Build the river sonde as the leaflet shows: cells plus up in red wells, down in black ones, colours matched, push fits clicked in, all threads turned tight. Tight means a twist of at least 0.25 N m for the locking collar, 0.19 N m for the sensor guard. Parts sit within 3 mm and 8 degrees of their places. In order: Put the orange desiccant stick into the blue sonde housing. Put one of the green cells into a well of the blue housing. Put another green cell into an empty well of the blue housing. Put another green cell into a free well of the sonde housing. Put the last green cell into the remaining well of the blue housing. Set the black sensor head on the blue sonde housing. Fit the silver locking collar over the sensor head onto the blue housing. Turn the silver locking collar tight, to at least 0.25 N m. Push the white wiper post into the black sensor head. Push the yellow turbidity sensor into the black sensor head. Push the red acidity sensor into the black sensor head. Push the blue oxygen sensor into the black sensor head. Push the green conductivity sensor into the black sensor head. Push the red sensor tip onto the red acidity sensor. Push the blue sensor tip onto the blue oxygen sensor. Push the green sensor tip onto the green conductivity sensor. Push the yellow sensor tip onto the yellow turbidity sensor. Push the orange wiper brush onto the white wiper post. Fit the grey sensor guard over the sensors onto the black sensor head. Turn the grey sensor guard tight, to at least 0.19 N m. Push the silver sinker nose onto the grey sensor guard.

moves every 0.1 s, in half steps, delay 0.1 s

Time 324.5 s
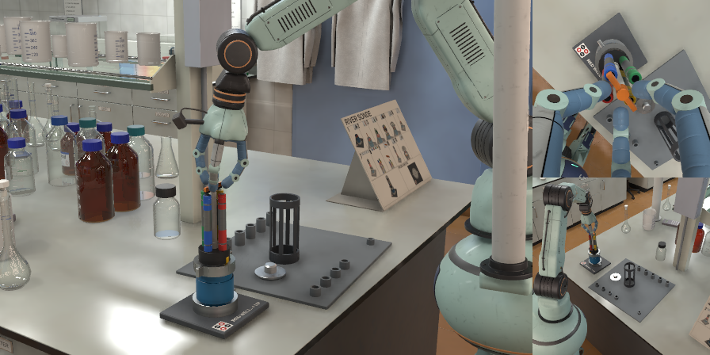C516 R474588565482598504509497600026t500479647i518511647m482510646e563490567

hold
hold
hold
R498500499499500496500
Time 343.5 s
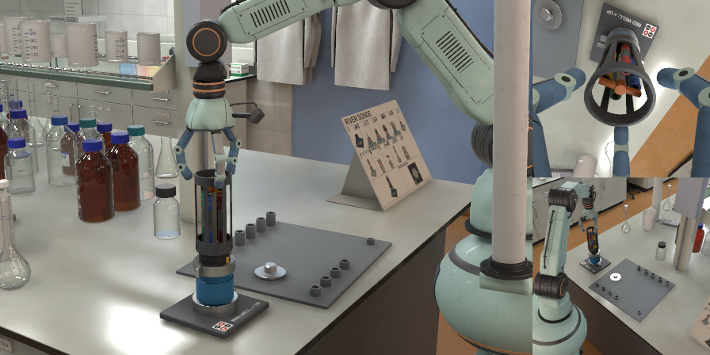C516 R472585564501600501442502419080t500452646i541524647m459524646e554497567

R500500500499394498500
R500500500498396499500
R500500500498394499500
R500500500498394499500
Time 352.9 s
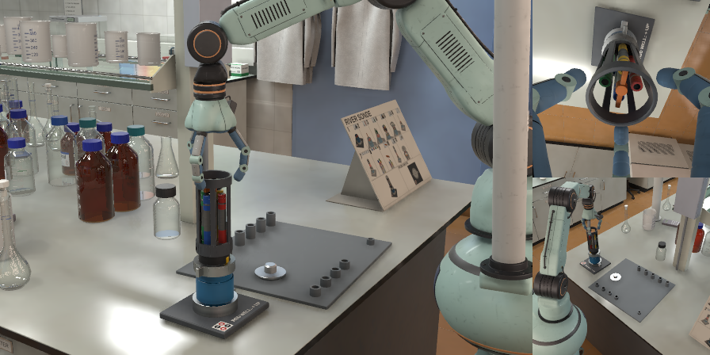C516 R473586564501600502570500428079t500453646i541524647m459524646e554497567

R500500500498396499500
R500500500498420499500
R500500500498462499500
hold
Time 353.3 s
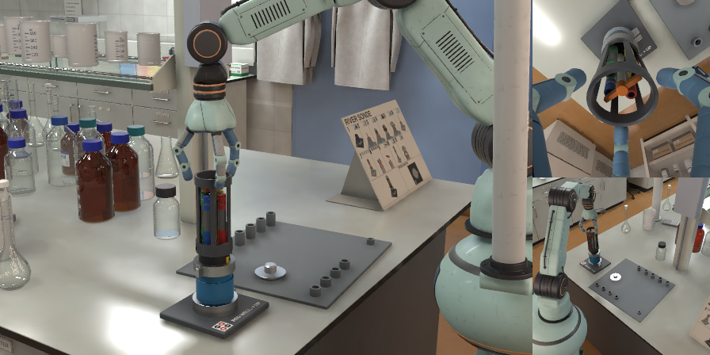C516 R472586564501600501599499485079t500453646i541524647m459524646e554497567

hold
hold
Rt500505501i496497500m504497500
hold
Rt500505500i496498500m504498500
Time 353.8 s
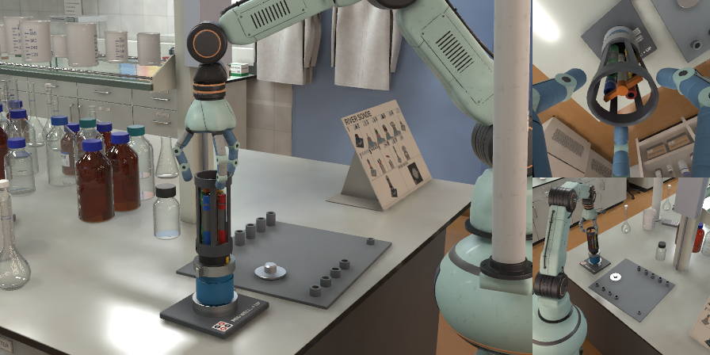C516 R472586564501600501599499486078t500454646i541523647m459523646e554497567

Rt500505500i495498500m504498500
Rt500505500i499500500m504498500
Rt500501500m504498500
Rt500504499i494497499m505497499
Rt500510498i486492497m512493497
Rt500516496i479488494m519489494
Rt500516496i478488494m520488494
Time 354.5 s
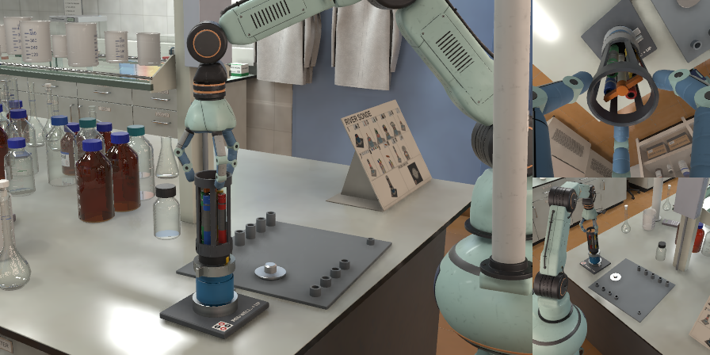C516 R472586564501600501599499486067t500460647i537521647m465521646e554497567

R500500500502522501500
R500500500502564501500i479488494m519489494
R500500500502594501500
R500500500502604501500
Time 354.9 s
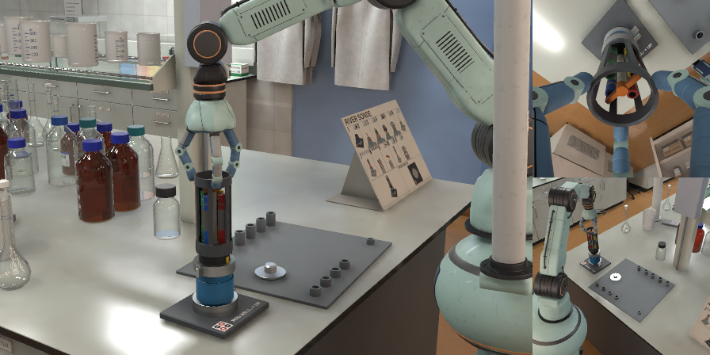C516 R472586565501600501594500465065t500461647i536521647m465520646e554497567

R501500498502606501500
R501500498502604501500
R501500498502604501500
R501500498501604502500
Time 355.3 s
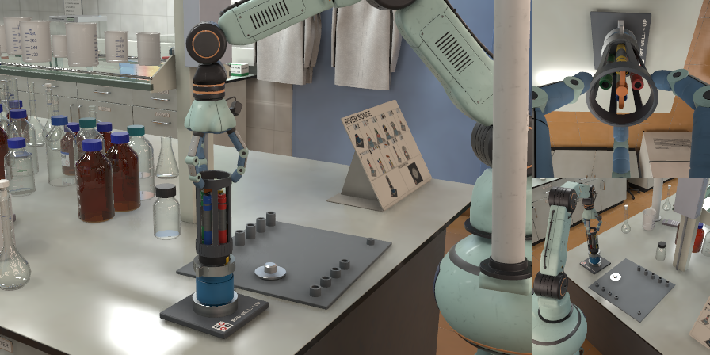C516 R472586565501600501541500409065t500460647i537520647m465520646e554497567

R501500498503606503500
R501500498502604501500
R501500498502604501500
R501500498502606501500
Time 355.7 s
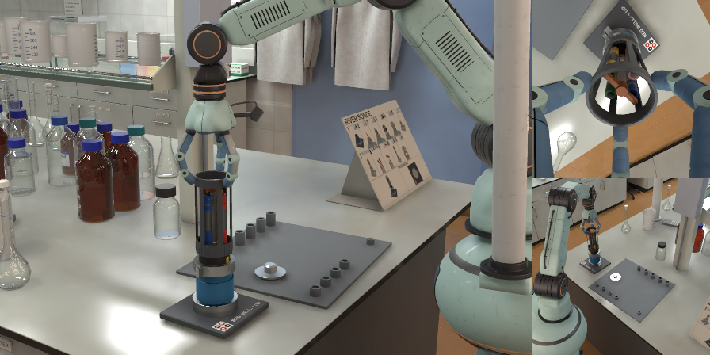C516 R472586565501600501465501406065t500460647i536520646m465519646e554497567

R501500498502606501500
R499500498502606501500
R499500498504606501500
R499500496504604501500t500517495i481489495m519492495
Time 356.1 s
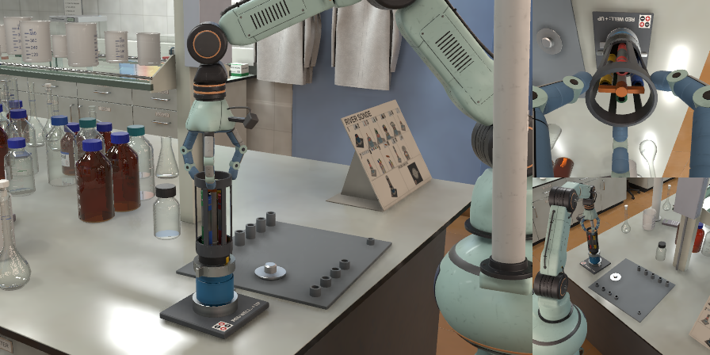C516 R473587565501600500409501459065t500460647i536520646m465519646e554497567

R499500496502606501500
R499500498502604501500
R499500498502606501500i482488495m521491494
R499500498502604501500
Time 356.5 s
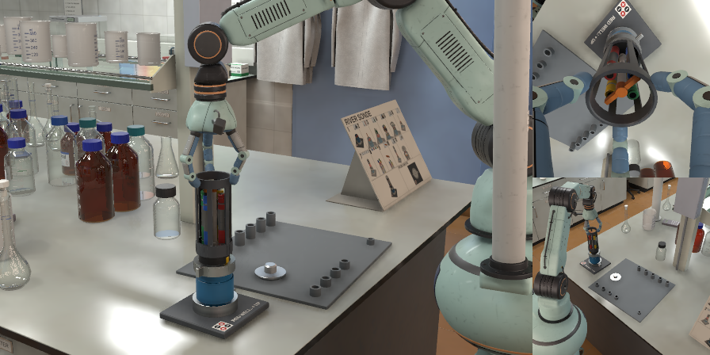C516 R473587565501600501407501537065t500460647i535521646m464519646e554497567

R497500497502604501500
R497500497502604501500
R496500499502604501500
R498500499502606501500
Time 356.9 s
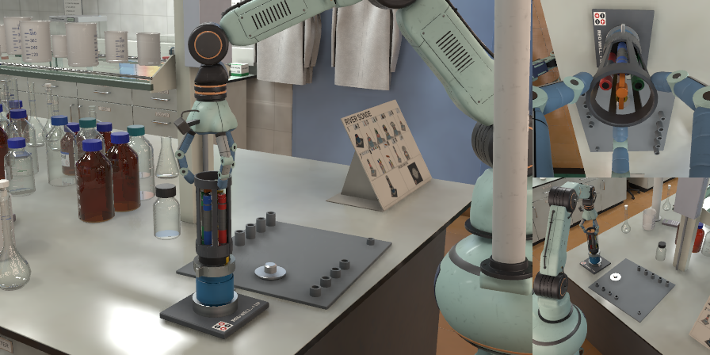C516 R473587565501600501460500592065t500460646i535521646m464520646e554497567

R498500499502606501500
R498500499502604501500
R498500499502606501500
R498500499502604501500
